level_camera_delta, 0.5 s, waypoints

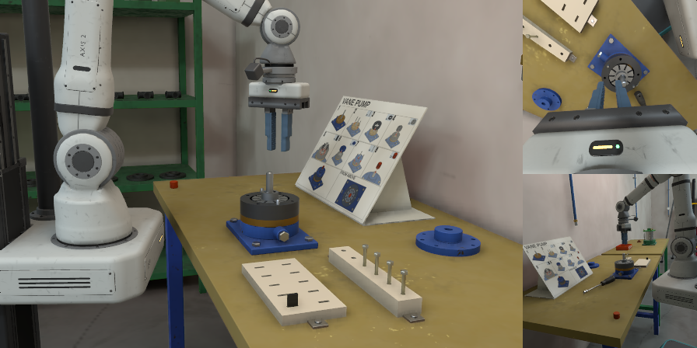R 34 163 1075, 0 100 0, -88 0 47, 20. Base. Camera 368, 0 20 98, 100 0 0

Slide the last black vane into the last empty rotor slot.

R510541305499552500500 B500500500
